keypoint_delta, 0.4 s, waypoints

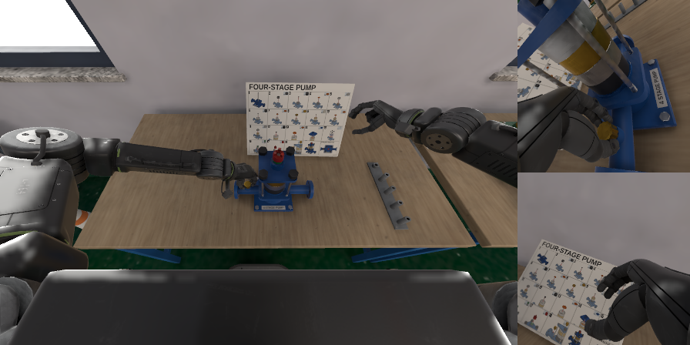R 281 347 394, -50 81 30, 0 -34 94, 38, tips 13 14 104, 20 65 105, 5 64 105, -8 34 55, -17 33 50. L -42 557 302, -1 100 -1, -86 -1 -52, 21, tips 13 -24 104, 20 -57 106, 5 -57 106, -8 -34 55, -18 -33 50. Base. Head 0 57. Camera 1439, 0 84 54, 100 0 0

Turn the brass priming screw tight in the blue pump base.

R501500499501501497501498505t500500500i500500500m500500500r500501500l500500500 L498498503514500523491499479t502485494i499510497m500511496r500500496l501500496 B500500500
